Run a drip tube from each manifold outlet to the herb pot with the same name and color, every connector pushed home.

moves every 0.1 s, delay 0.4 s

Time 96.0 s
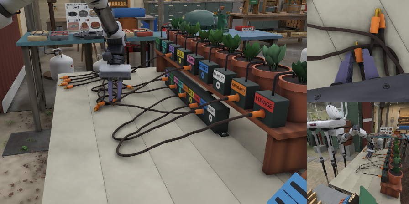C521 R463596497500587451400500500019e443487457

hold
hold
hold
hold
R502501504
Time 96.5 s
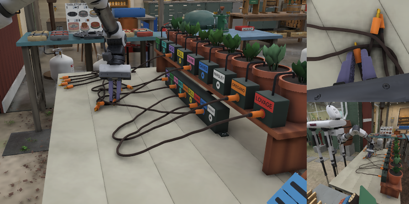C521 R463596496499587451400499500013e443487457

R502499510
R501497515
R500493516
R502481510500496500500e499498497
R506470500499491500500e499497481
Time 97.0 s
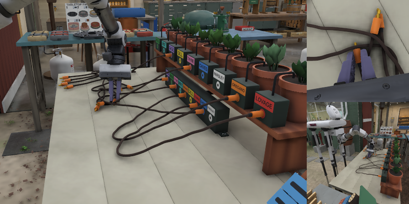C521 R463595497499587451400499500013e443488457

R515464489499483500500e499500466
R524464482498475499500e500505459
R530469479498471499500e501512455
R533474480498470499500e501517455
R534480480498470499500e501524455
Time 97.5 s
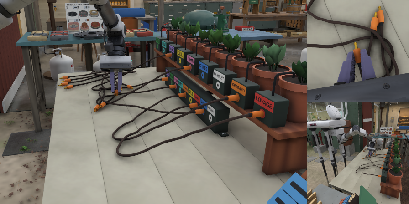C521 R466585501506587451401500488013e443487454

R535483481498469498500e500529455
R535487481498470498500e496524458
R535489482498470498500e492520460
R536491483498470498500e489517462
R536492483499469498500e485512463
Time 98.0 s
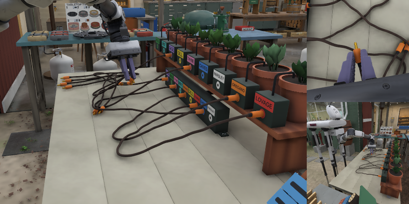C521 R482572491531585458420500440012e443497431

R537493483499469498500
R537493483500469497500
R539494482500469497500
R540495481500470497500
R541496481500470498500
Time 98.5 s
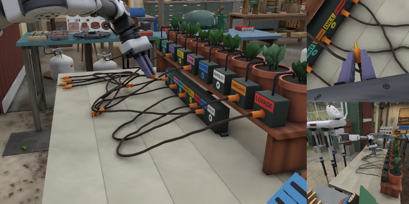C521 R500568483550583478461499408012e438504412

R540496482500472498500
R534497484500477498500
R526499488500484498500
R514500494500491499500
R505500498
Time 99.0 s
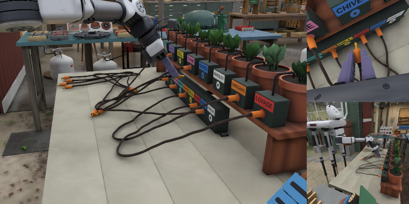C521 R520565474558582506511500401012e430510399

hold
hold
hold
R504499502500501501500
R507499503499501502500
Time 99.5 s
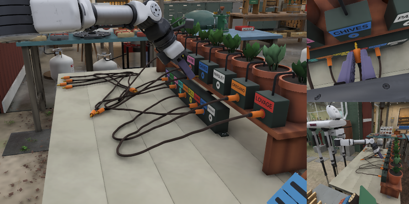C521 R527565471557581515526500403012e429514397

R509499504499501502500
R509500503
R510500502
R510500502
R511500503
R513500504
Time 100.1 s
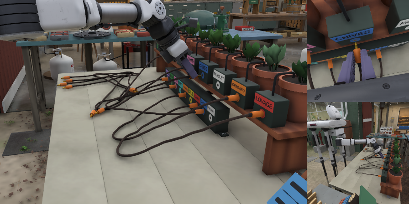C521 R530565472556582514525500403012e431513399

R513500504
R514500504
hold
R513500503
hold
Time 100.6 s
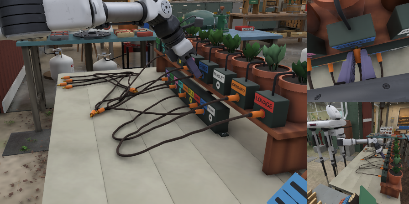C521 R533565473554583513524500403012e434514403

hold
hold
R505500502501500498500
R501500500500500499500
R498500499500500500500
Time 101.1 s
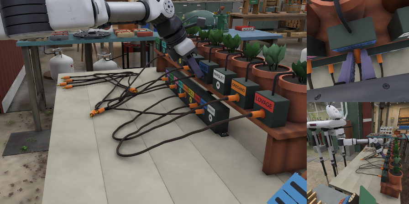C521 R534565473553584513524499403012e435514404

R496500499
hold
hold
R499499500500500500500
hold
hold
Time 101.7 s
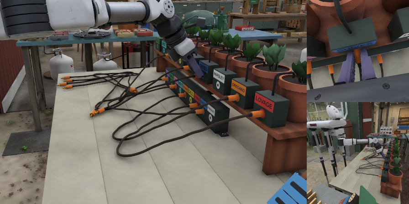C521 R534565473554583513524499403012e435514403

hold
R500500500
hold
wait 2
R500500500500500500514
hold
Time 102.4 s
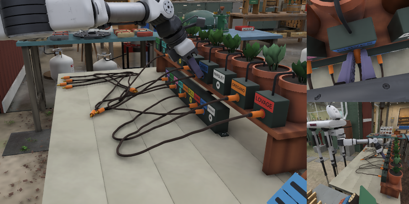C521 R534565473554583513525499403012e435514404

hold
hold
hold
R494495498500500501500
R484487495
R478484493499496501500
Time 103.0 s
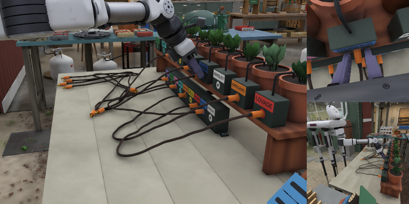C521 R534565473554583513525499403026e435514404

R477488492500489500500
R477497493500479500500
R476502494500471500500
R475506497500467500500
R475507499500465500500
R476508501500464500500
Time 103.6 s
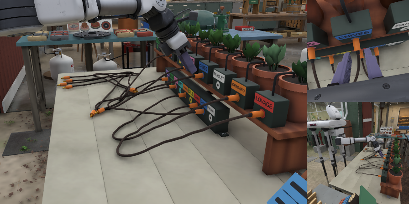C521 R525560470551584518534499406026e428512396

R477508502500464500500
R478508504500464500500
R479508505499464500500
R479507505499464500500
R480507505500464500500
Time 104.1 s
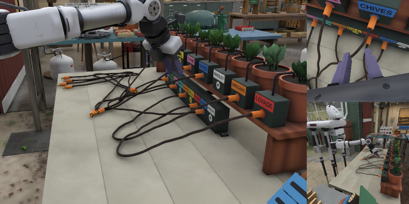C521 R513562469533584543580499440026e422525388

R480507506500464500500
R480507507500464500500
R480507507499465500500
R481507506499465500500
R481507506499464500500
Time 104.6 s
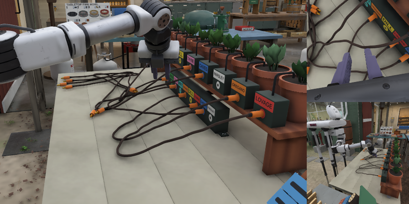C521 R502566471502584554600499498026e426533392

R481507506500464500500
R480507506500465500500
R480507506500465500500e515485518
R480507506499464500500
R481506506499464499500
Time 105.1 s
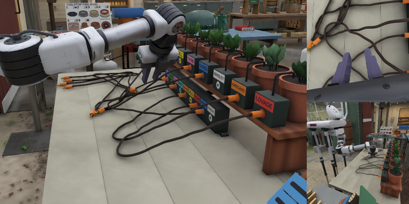C521 R493569474470585544583500556026e435535401

R481508505500465499500
R481509504500465500500
R479509504500464500500
R479509504500464500500
R479509503500465500500
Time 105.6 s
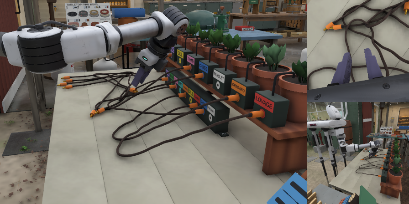C521 R484572477451585521540500592026e440532408

R479510503500465500500
R478510503500465499500e501431515
R477510503500465499500e500428516
R477509502500465499500e500454514
R477511504500467500500e502490509
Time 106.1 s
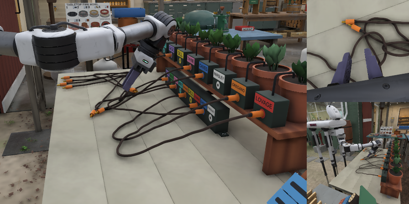C521 R472577479448585486474499597026e445532416

R482509504500473500500
R485506503500480500500
R490503503500488500500
hold
hold
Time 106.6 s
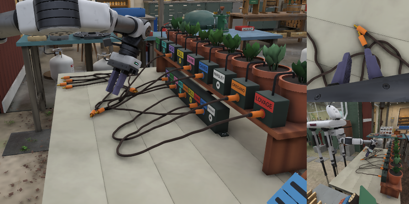C521 R462582480463585462428500569026e445514421

hold
R499501499500500500493
R496509495
R493518491
R493523490
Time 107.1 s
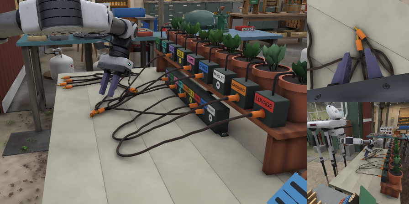C521 R458584481472585455416500554026e446513423

R494522491501501500500
R495519493
R497516496
R499509498
R500504499
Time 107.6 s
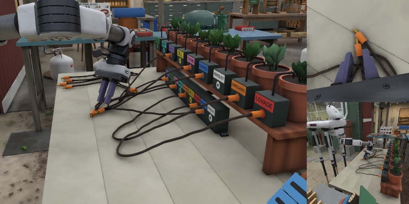C521 R455592477471585455416500554019e445517419

hold
R500500500500500500481
hold
hold
hold
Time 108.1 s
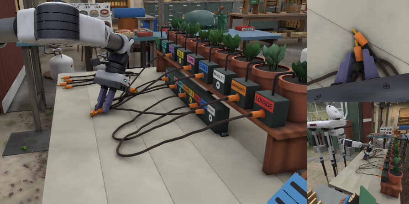C521 R454596476471585456416500554019e445520418

hold
hold
R503491499500501500500
R506481497500504500500
R512477495500513500500
R516480493500522500500
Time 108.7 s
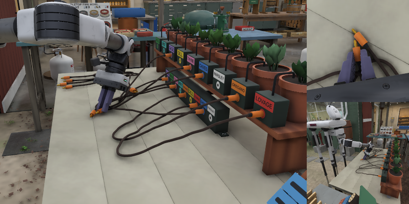C521 R454596476471585456416500554012e445520418

R520484492500527500500
R521486491500529500500
R521488491500530500500
R521490490500531500500
R522492490500530500500e494497491
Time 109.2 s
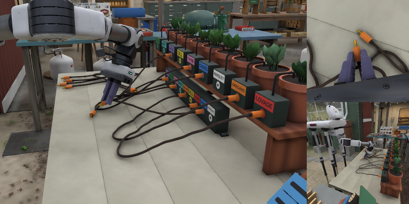C521 R461587473461585465433500574012e443516415

R522492491500530500500
R521493491499530500500
R521493491500531500500
R521494491500530500500
R521494492500530500500
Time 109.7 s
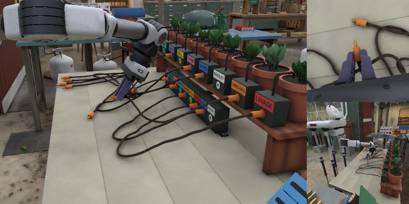C521 R470582469449585486474500596012e440516411

R520494493500530500500
R520494492500531500500
R520495492500531500500e490495488
R520495492500530500500
R520495493500530500500
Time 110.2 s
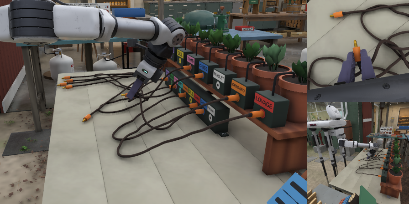C521 R482579465449585516531500595012e436517405

R520495493500530500500
R520495493500530500500
R520495493500530500500
R520496492500530500500
R520497492500530500500
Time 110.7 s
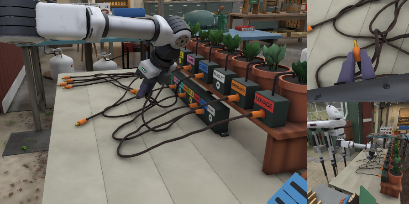C521 R492576462464585540575500566012e431515399

R520499492500531500500e486488490
R520500492500531499500
R521501492499530499500
R520502491500530500500
R520504492500530500500
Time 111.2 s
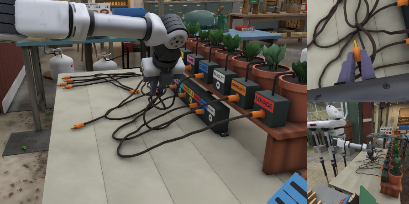C521 R501575459486584552597501525012e426513394

R520506491500530500500
R520508491500530500500
R520509491500530500500
R519511491500530500500e500486506
R519512491500530500500e502492506
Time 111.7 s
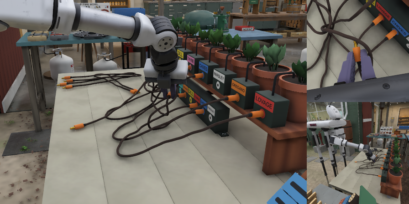C521 R512576454517585550595500468012e420506391

R518515490500531500500e505496506
R518516490500531500500e508496509
R517517491500530500500e511494513
R516517491500527500500e514497515
R513515492500522500500e512500512
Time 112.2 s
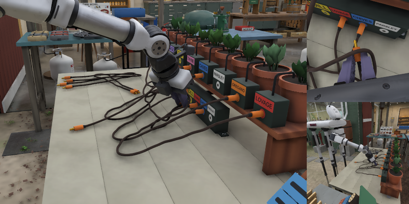C521 R521582449540585535566501425012e420500393

R510511493500517500500e509503508
R506506496500510500500e505503504
Re502502501
hold
hold
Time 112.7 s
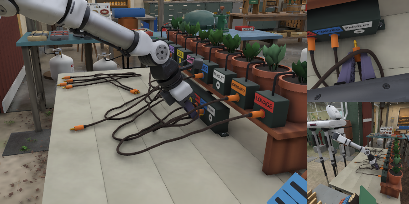C521 R529590446551585516529500404012e426500399

hold
R500501500
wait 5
R504500500499500501500
R508501500498500503500e507511502
R510501501e508515501
R510502501e506514500
R510500502500501500500e506510502
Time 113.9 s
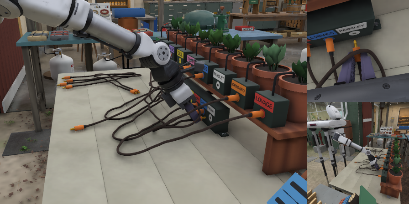C521 R529590445551585514526500403012e427501399

R510500503
R511499503
R512499504
R512499504
R513499504
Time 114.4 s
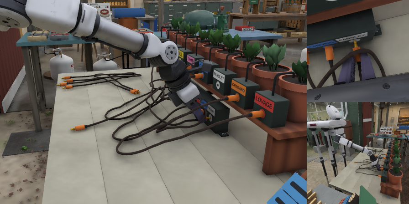C521 R534590446549586513526500403012e430507400

hold
hold
R505500502501500498500
R501500500500500499500
R499500500500500500500
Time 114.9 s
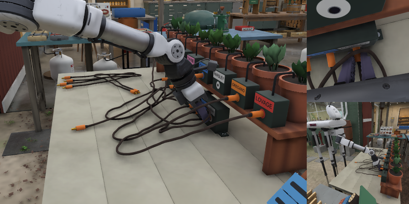C521 R536590447547588512525500403012e432508402

R498500499
R498500500
hold
hold
R500500500500500500500
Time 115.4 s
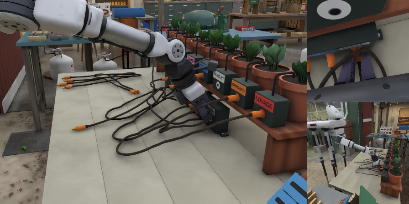C521 R536590447547587512525500403012e432508402

hold
hold
hold
R499500500500500500515
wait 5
R498496499
R490488497
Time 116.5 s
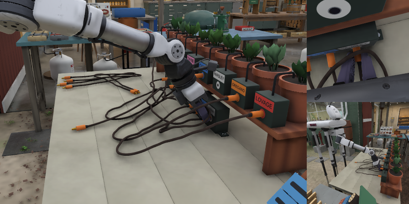C521 R536590447547587512525500403021e432508402

R483481495500497501500
R477480494500489500500
R474485494500480500500
R470491494500472500500
R468496496500467500500
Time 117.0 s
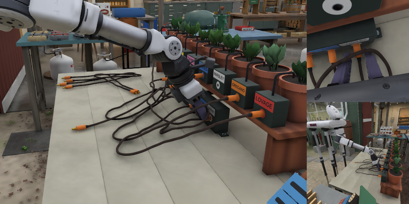C521 R533587446547587512526499403026e430506401

R468499498501465499500
R470501500501465499500
R471501501501464500500
R472502502501464500500
R472502502501465500500
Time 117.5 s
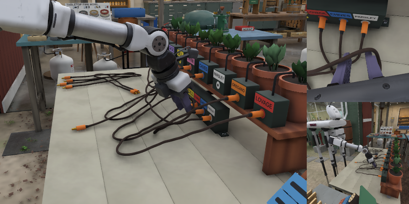C521 R518582443537587532567499426027e416511386

R473502504501465500500
R474502504501465500500
R474502504501465500500
R474502504500465500500
R474502504500464500500
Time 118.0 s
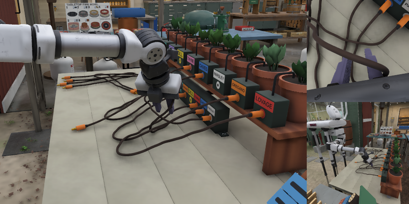C521 R504582444512586549597500477027e412524381

R474501504500465500500
R474501504501465501500
R474502504501465501500
R475502504500465501500
R474502503500465501500e511497509
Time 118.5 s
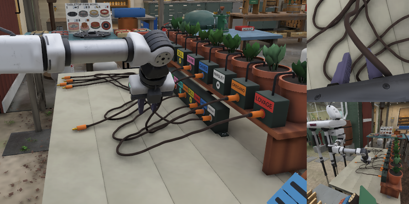C521 R491583446481586548593499537027e417529384

R474501503500465501500e511496509
R473502502500465501500e509491508
R473502503500465501500e509482509
R472502502500465501500e508471510
R471501502500465501500e506473509
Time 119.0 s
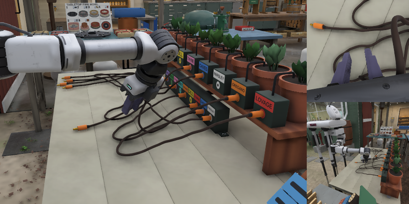C521 R479583447458585532560500580027e422530387

R470502502500465500500e504471509
R470502502500466501500e503476508
R471502503500468501500e502483506
R474502504500472501500
R479501503500478500500
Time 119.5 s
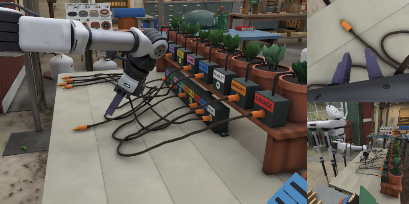C521 R463585448446584498497500600027e426518392

R485500502500486500500
R493500501500494500500
hold
hold
hold
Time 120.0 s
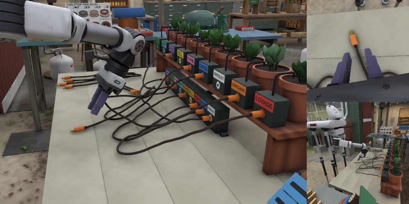C521 R451585449452584475454500589027e426512394

hold
R493507494500498500500
R486515487500497499500
R483520484501497499500
R485520487501497499500
R489519492
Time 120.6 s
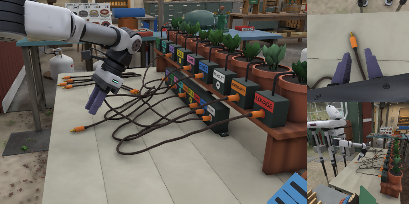C521 R451585449452584475453500588027e426513393

R494517495
R498510498
hold
R500500500
R500500500500500499473
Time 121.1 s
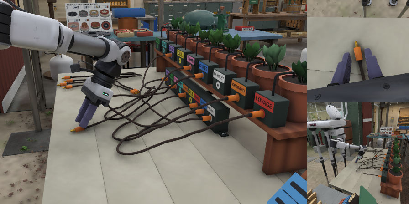C521 R444595443454585473449500586027e421517388

hold
R500500500500500500500
hold
hold
hold
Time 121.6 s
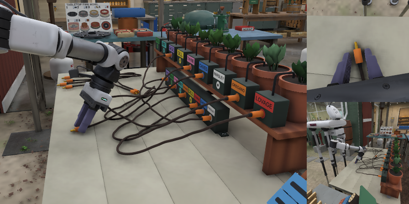C521 R444597443455585473449500586019e421517388

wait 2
R505490500500502500500
R511480500500506500500
R518475500500515500500
R523477500500524500500
R527479501500530500500
R528482500500532500500
